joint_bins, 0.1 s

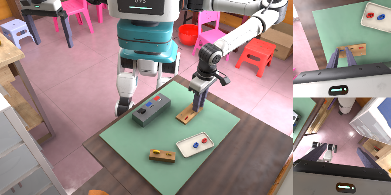R joints -23 129 40 108 -53 87 -141, 390 -297 270, 0 0 -100, 0 -100 0, 128. L joints 107 62 -120 114 -89 73 -73, 407 299 40, 0 0 -100, 84 -55 0, 28. Torso joints 303. Base. Camera 1078 211 728, -70 -14 -70, -19 98 0

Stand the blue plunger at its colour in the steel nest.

128 128 128 128 128 128 128 255 128 128 128 128 128 128 128 23 128 128 128 128
